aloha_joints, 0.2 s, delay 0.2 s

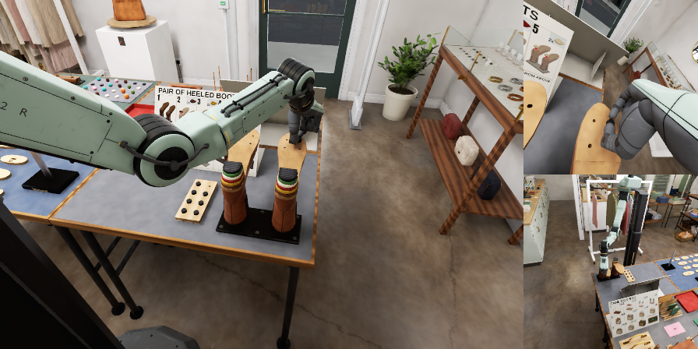R joints -65 38 64 10 -68 -17, 345 678 232, 0 -4 -100, 16 99 -4, 5, tips 22 37 129, 24 69 131, 8 54 76, -13 51 67. Torso joints 799. Base. Camera 500 -42 714, -27 71 -65, 93 36 1
[-1.130, 0.660, 1.110, 0.168, -1.185, -0.296, 0.04, 0.022, 0.037, 0.129, 0.024, 0.069, 0.131, 0.008, 0.054, 0.076, -0.013, 0.051, 0.067, 0.799, 0.000, 0.000, 0.000]

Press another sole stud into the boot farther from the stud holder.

[-1.147, 0.642, 1.236, 0.152, -1.289, -0.261, 0.11, 0.022, 0.034, 0.129, 0.023, 0.077, 0.131, 0.008, 0.053, 0.082, -0.013, 0.050, 0.074, 0.800, 0.000, 0.000, 0.000]
